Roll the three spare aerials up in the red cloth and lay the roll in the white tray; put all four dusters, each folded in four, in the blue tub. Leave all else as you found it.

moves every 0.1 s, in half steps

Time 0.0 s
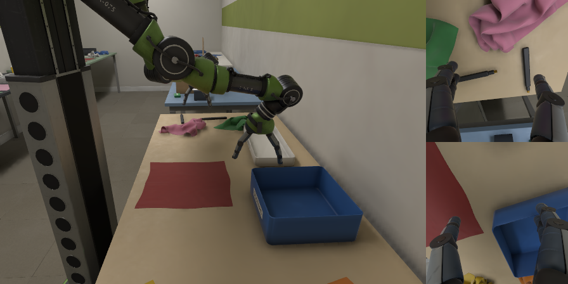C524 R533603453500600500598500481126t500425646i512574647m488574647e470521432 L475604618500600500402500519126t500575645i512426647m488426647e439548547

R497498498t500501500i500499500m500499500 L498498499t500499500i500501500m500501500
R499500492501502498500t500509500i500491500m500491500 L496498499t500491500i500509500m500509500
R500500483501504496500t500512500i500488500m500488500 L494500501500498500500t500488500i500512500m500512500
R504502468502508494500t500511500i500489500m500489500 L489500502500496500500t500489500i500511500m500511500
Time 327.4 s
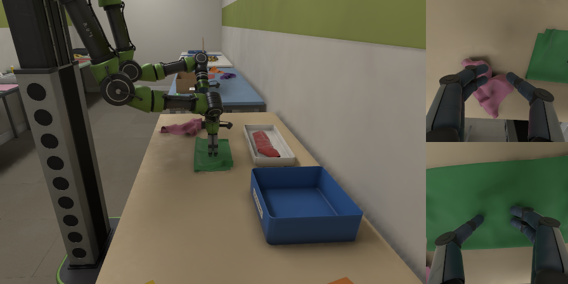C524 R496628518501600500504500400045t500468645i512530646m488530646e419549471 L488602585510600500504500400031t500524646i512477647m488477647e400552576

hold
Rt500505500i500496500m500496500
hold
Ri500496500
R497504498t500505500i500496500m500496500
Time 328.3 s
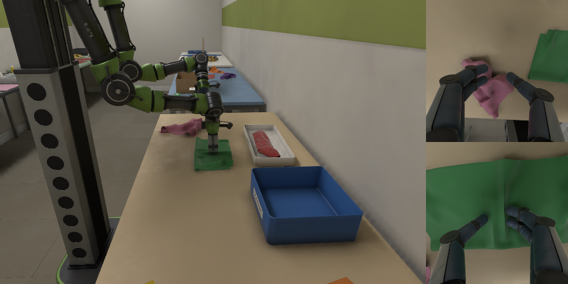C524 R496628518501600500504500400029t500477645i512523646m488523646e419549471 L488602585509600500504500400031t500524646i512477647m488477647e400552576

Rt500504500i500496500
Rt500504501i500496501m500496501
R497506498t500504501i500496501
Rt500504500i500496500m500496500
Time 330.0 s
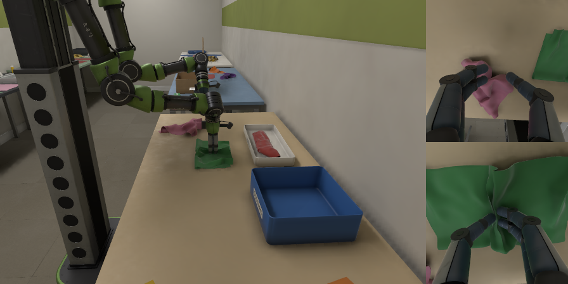C524 R496628518501600500504500400002t500489646i512508647m488508647e419549471 L488602585509600500504500400031t500524646i512477647m488477647e400552576

Rt500524488i500482491m500484492
Rt500531481i500476487m500478487
R496504499m500477488
Rt500530482
Rm500477488
R497504498
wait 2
R497500498
R497494498
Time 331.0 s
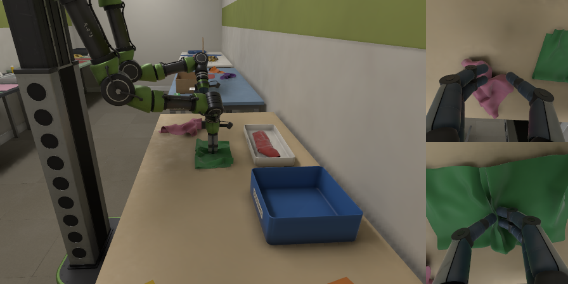C524 R496628518501600500504500400000t500491646i512507647m488509647e418549471 L488602585509600500504500400031t500524646i512477647m488477647e400552576

R497484498
R497474500
R497464500
R497458500
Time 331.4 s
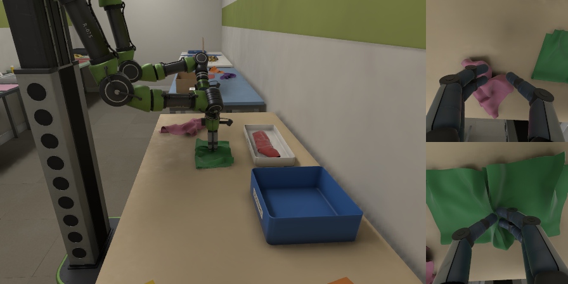C524 R496624518501600500504500400000t500492645i512507647m488509647e417549471 L488602585509600500504500400031t500524646i512477647m488477647e400552576

R498452499
R498448499
R498446499
R498444499
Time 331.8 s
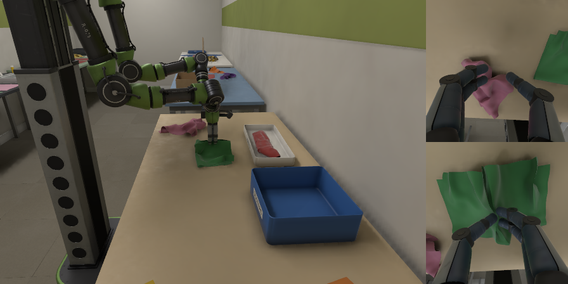C524 R496615518501600500504500400000t500492645i512507647m488509647e416550470 L488602585509600500504500400031t500524646i512477647m488477647e400552576

R498444499
R498444499
R498444499
R498444499
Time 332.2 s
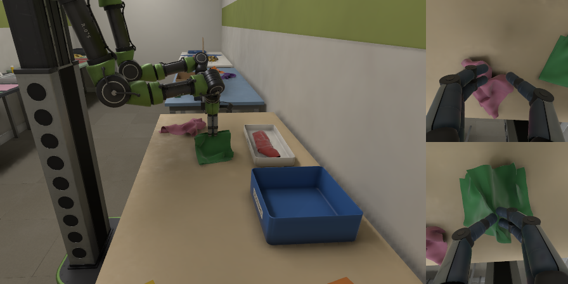C524 R496606518501600500504500400000t500492645i512507647m488509647e415550470 L488602585509600500504500400031t500524646i512477647m488477647e400552576

R498444499
R498446499
R498444499
R498446499
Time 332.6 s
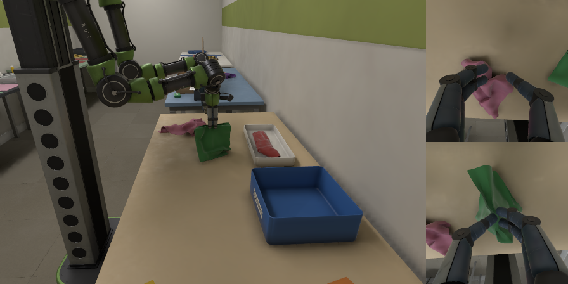C524 R496597518501600500504500400000t500492645i512507647m488509647e416550470 L488602585509600500504500400031t500524646i512477647m488477647e400552576

R498448499
R498454499
R498460499
R497466500
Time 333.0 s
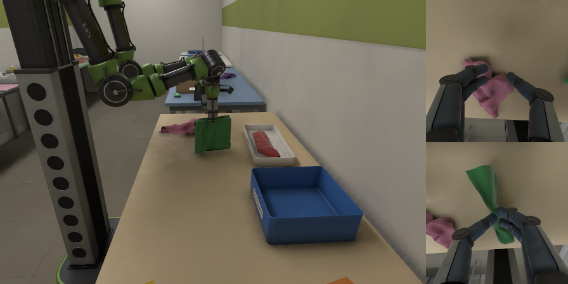C524 R496590518501600500504500400000t500492645i512507647m488509647e417550470 L488602585509600500504500400031t500524646i512477647m488477647e400552576

R497474500
R497480500
R498488499
hold
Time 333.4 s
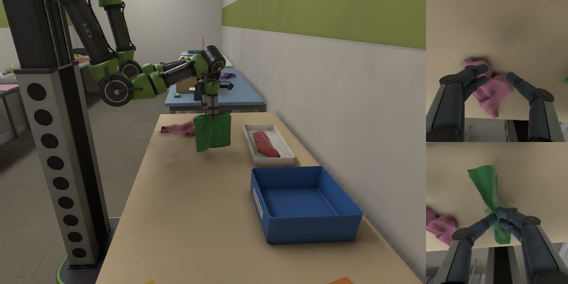C524 R496587518501600500504500400000t500492645i512507647m488509647e417549471 L488602585509600500504500400031t500524646i512477647m488477647e400552576

hold
hold
hold
hold
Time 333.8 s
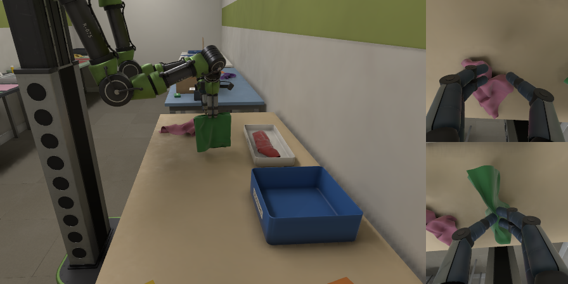C524 R496587518501600500504500400000t500492645i512507647m488509647e417549471 L488602585509600500504500400031t500524646i512477647m488477647e400552576

hold
hold
hold
hold
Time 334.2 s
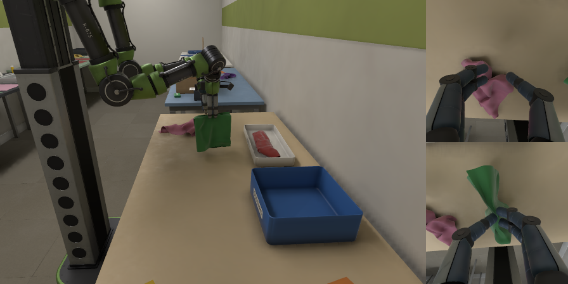C524 R496587518501600500504500400000t500492645i512507647m488509647e417549471 L488602585509600500504500400031t500524646i512477647m488477647e400552576

hold
hold
hold
hold
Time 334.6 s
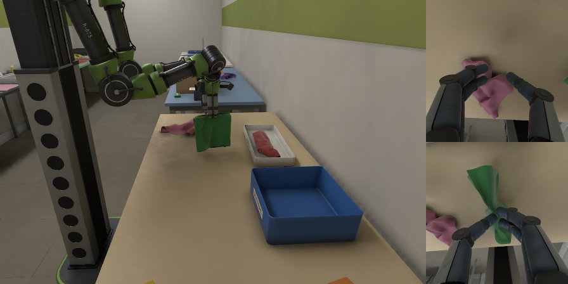C524 R496587518501600500504500400000t500492645i512507647m488509647e417549471 L488602585509600500504500400031t500524646i512477647m488477647e400552576

hold
hold
hold
hold
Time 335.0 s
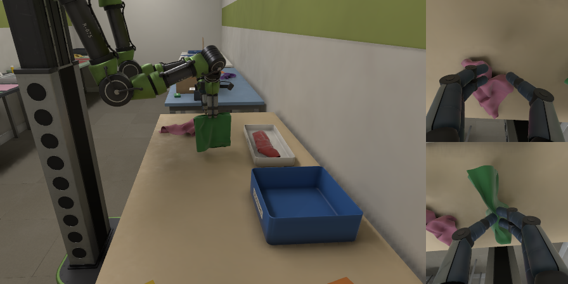C524 R496587518501600500504500400000t500492645i512507647m488509647e417549471 L488602585509600500504500400031t500524646i512477647m488477647e400552576

hold
hold
hold
hold
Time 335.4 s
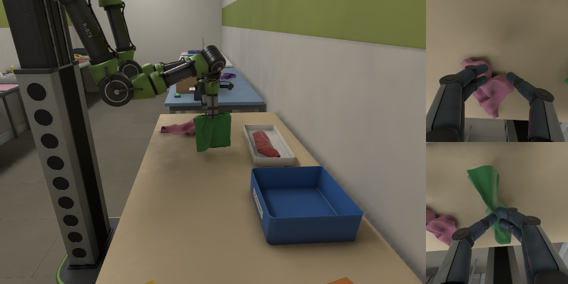C524 R496587518501600500504500400000t500492645i512507647m488509647e417549471 L488602585509600500504500400031t500524646i512477647m488477647e400552576

hold
hold
hold
hold
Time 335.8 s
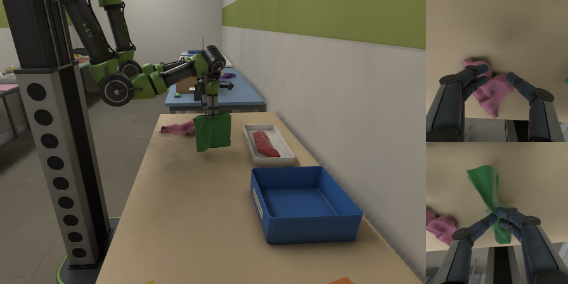C524 R496587518501600500504500400000t500492645i512507647m488509647e417549471 L488602585509600500504500400031t500524646i512477647m488477647e400552576

hold
hold
hold
hold
R498498499
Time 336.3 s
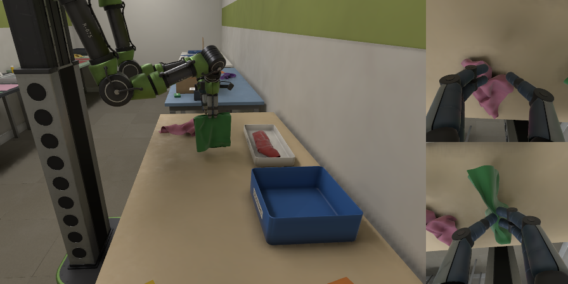C524 R496587518501600500504500400000t500492645i512507647m488509647e417549471 L488602585509600500504500400031t500524646i512477647m488477647e400552576

R504496495
R510494493
R521490488
R531486486
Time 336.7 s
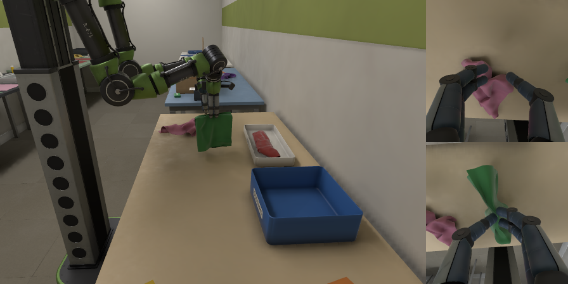C524 R498586517500600500504500400000t500492645i512507647m488509647e419549471 L488602585509600500504500400031t500524646i512477647m488477647e400552576

R542480481
R550478477
R556480472
R561482469
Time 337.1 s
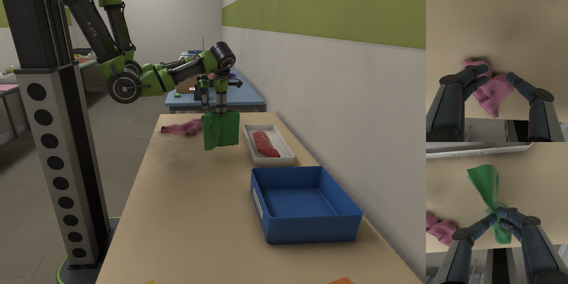C524 R505583514500600500504500400000t500492645i512507647m488509647e425547472 L488602585509600500504500400031t500524646i512477647m488477647e400552576

R565486464
R564492461
R566496459
R563496460
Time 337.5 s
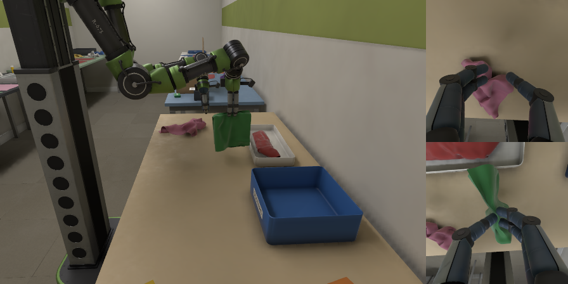C524 R516582508500600500504500400000t500492645i512507647m488509647e434543471 L488602585509600500504500400031t500524646i512477647m488477647e400552576

R560496463
R554496465
R544498471
R538498476
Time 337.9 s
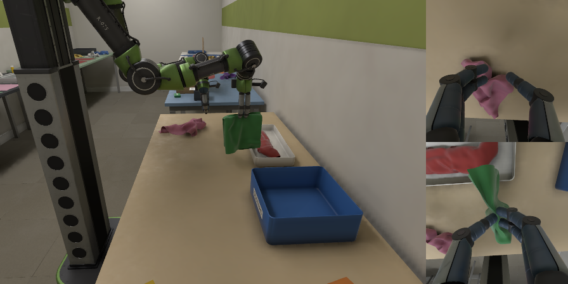C524 R526582503500600500504500400000t500492645i512507647m488509647e442539470 L488602585509600500504500400031t500524646i512477647m488477647e400552576

R529498482
R520498487
R512498491
hold
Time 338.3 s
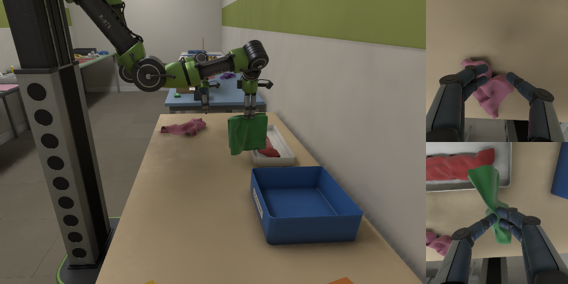C524 R530582500500600500504500400000t500492645i512507647m488509647e446537470 L488602585509600500504500400031t500524646i512477647m488477647e400552576

hold
hold
B500499500
B504493500
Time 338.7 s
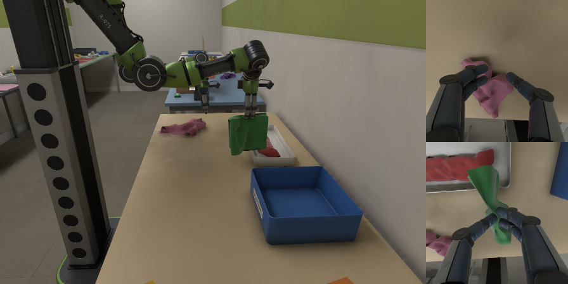C524 R531582500501600500504500400000t500492645i512507647m488509647e446537470 L488602584510600500504500400031t500524646i512477647m488477647e400552575

B512482500
B520469500
B526459500
L506498489502500501500 B530453500
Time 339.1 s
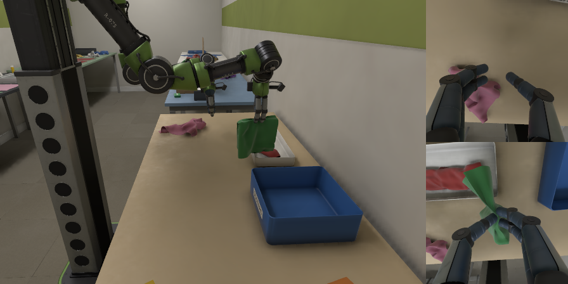C524 R540582486501600500504500400000t500492645i512507647m488509647e454537458 L498602571510600500504500400031t500524646i512477647m488477647e408552564

B531451499
B529454499
B524461500
B518471500
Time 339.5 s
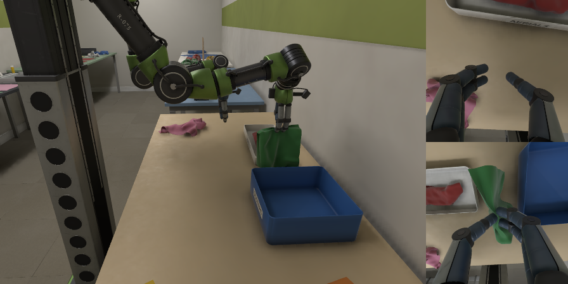C524 R554582466500600501504500400000t500492645i512507647m488509647e467537439 L511602551509600501504501400031t500524646i512477647m488477647e421552545

B511483500
hold
hold
L496500505
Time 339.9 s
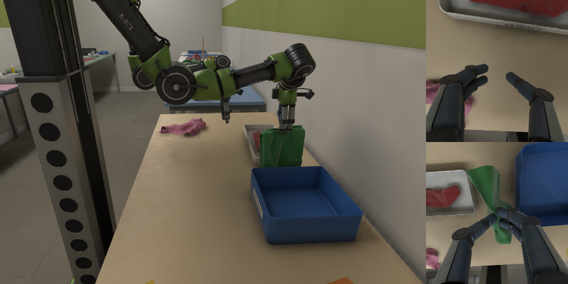C524 R555582465501600500504500400000t500492645i512507647m488509647e470537435 L512602550509600500504500400031t500524646i512477647m488477647e424552540

hold
hold
hold
hold
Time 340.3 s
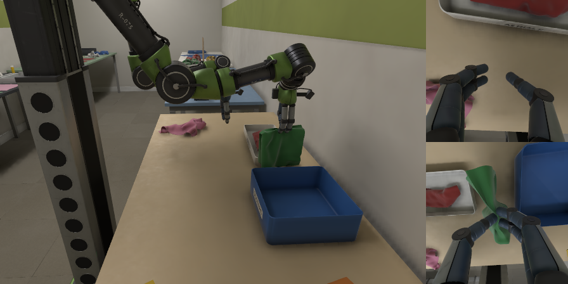C524 R555582464500600500504500400000t500492645i512507647m488509647e470537435 L513602549509600500504500400031t500524646i512477647m488477647e424552541

hold
hold
hold
hold
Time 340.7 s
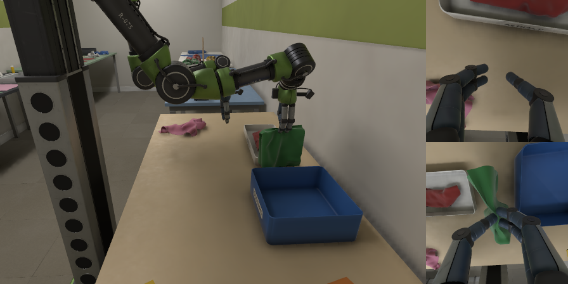C524 R555582465501600500504500400000t500492645i512507647m488509647e470537434 L513602549509600500504500400031t500524646i512477647m488477647e424552540

hold
hold
hold
R498498499
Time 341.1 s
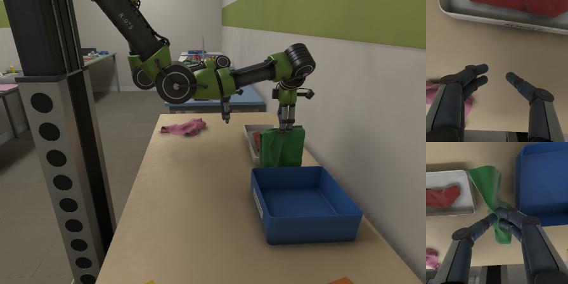C524 R555582465500600500504500400000t500492645i512507647m488509647e470537434 L513602549509600500504500400031t500524646i512477647m488477647e424552540

hold
hold
hold
hold
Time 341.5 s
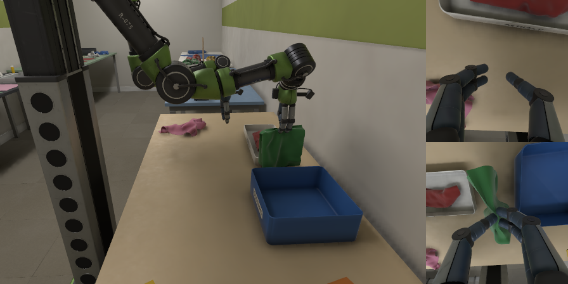C524 R555582465500600500504500400000t500492645i512507647m488509647e470537434 L513602549509600500504500400031t500524646i512477647m488477647e424552540

hold
hold
hold
hold
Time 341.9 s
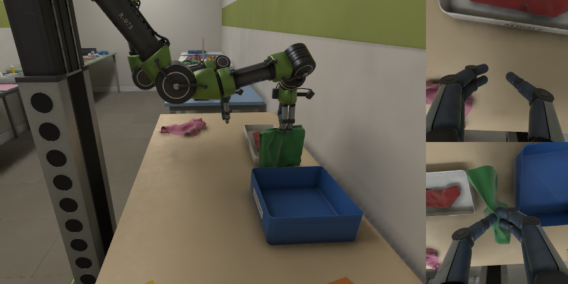C524 R555582465500600500504500400000t500492645i512507647m488509647e470537434 L513602549509600500504500400031t500524646i512477647m488477647e424552540

hold
hold
hold
hold
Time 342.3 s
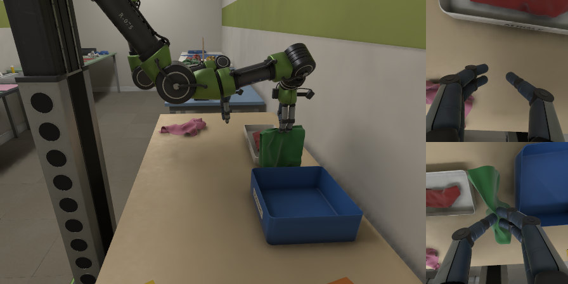C524 R555582465501600500504500400000t500492645i512507647m488509647e470537434 L513602549509600500504500400031t500524646i512477647m488477647e424552540

hold
hold
R499500494
R501502488
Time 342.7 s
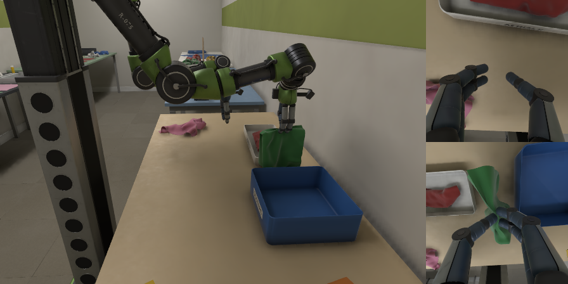C524 R555582464500600500504500400000t500492645i512507647m488509647e470537434 L513602549509600500504500400031t500524646i512477647m488477647e424552540

R503506480
R506508472
R508510463500500497500
R510512457
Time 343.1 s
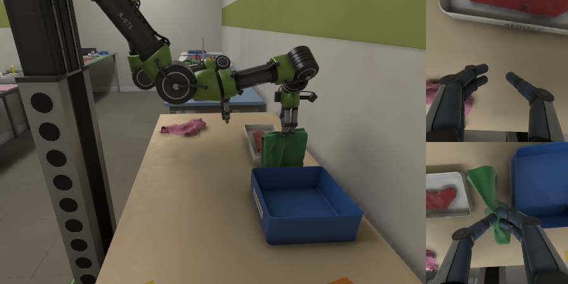C524 R557584460501600500504500400000t500492645i512507647m488509647e471537433 L513602549509600500504500400031t500524646i512477647m488477647e424552540

R511516448
R513518447500500497500
R515520444
R513520442
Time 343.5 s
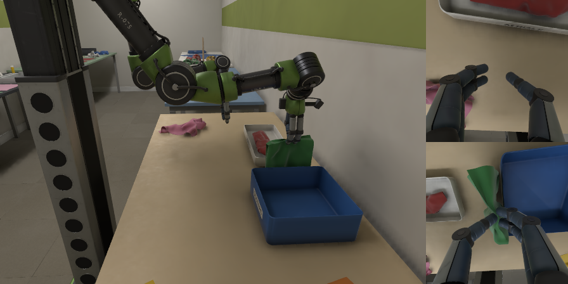C524 R559587451502600500504500400000t500492645i512507647m488509647e472537430 L513602549509600500504500400031t500524646i512477647m488477647e424552540

R511522443500500497500
R508526446
R505530446
R503532447500500497500
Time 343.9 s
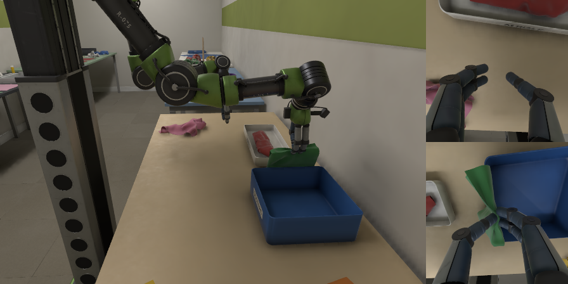C524 R561592442503600500504500400000t500492645i512507647m488509647e473536426 L513602549509600500504500400031t500524646i512477647m488477647e424552540

R501534448
R500536450
R500536450500500497500
R499534449
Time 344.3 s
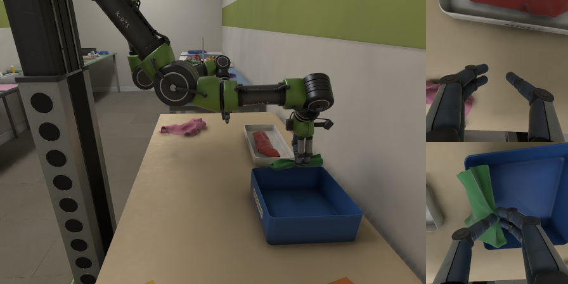C524 R561598434504600500504500400000t500492645i512507647m488509647e473536423 L513602549509600500504500400031t500524646i512477647m488477647e424552540

R499534449500500497500
R500534450
R500536450500500497500
R500536450
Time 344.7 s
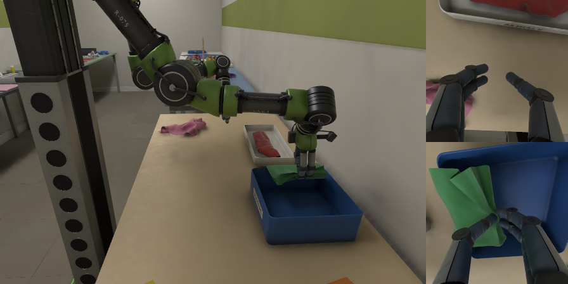C524 R561604425505600500504500400000t500492645i512507647m488509647e474535420 L513602549509600500504500400031t500524646i512477647m488477647e424552540

R499538452500500497500
R499538452501500496500
R499538452
R501538453501500496500
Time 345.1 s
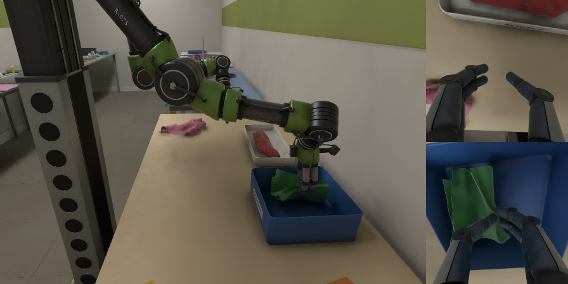C524 R562610417507600500504500400000t500492645i512507647m488509647e476533416 L513602549509600500504500400031t500524646i512477647m488477647e424552540

R501538453
R499540454500500497500
R500538460
R498536466
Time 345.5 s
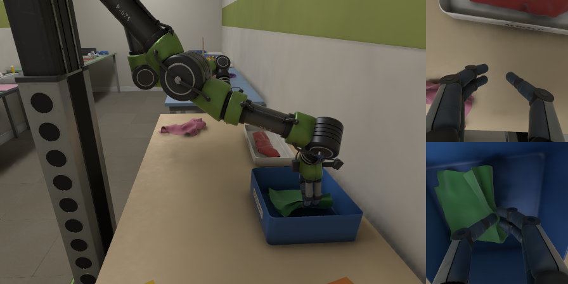C524 R562617410508600501504500400000t500492645i512507647m488509647e480529412 L513602549509600500504500400031t500524646i512477647m488477647e424552540

R500530473
R498526479
R498520483
R497514488
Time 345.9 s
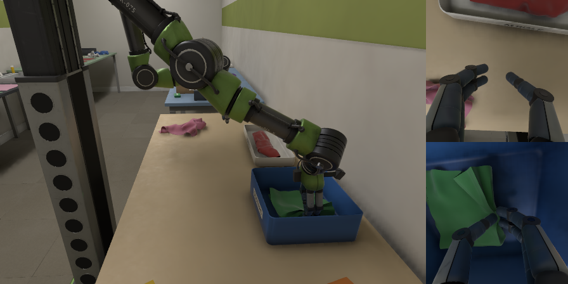C524 R563622406509600501504500400000t500492645i512507647m488509647e487522408 L513602549509600500504500400031t500524646i512477647m488477647e424552540

R496506492e528464489
Re514482495
Re502498501
Re502498501
Re502496501
Re502496501
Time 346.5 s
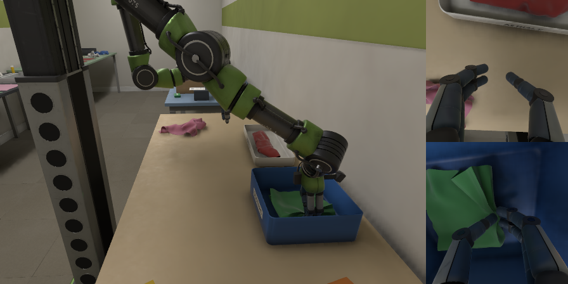C524 R563623406509600500504500400000t500492645i512507647m488509647e490517407 L513602549509600500504500400031t500524646i512477647m488477647e424552540

Re502496501
Re500498500
Re499498502
Rt500525485i500480489m500480489
Rt500511493i500492495m500491495
Rt500495499i500506499m500504499
Rt500488501i500511500m500509500
